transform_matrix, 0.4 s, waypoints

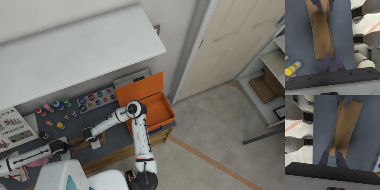R 375 -49 39, 3 -1 -100, 100 -2 3, 24. L 381 126 38, 5 0 -100, -100 1 -5, 20. Base. Camera 63 -234 1281, 38 -15 -91, -38 -93 -1
right matrix: 0.018 0.999 0.034 0.375 1.000 -0.018 -0.006 -0.049 -0.005 0.034 -0.999 0.039; gripper: 0.024
left matrix: -0.013 -0.999 0.053 0.381 -1.000 0.013 -0.005 0.126 0.004 -0.053 -0.999 0.038; gripper: 0.020
base: 0.000 0.000 0.000

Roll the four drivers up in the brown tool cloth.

right matrix: 0.018 0.999 0.034 0.375 1.000 -0.018 -0.005 -0.048 -0.005 0.034 -0.999 0.028
left matrix: -0.014 -0.998 0.053 0.382 -1.000 0.014 -0.007 0.125 0.007 -0.054 -0.999 0.024; gripper: 0.018
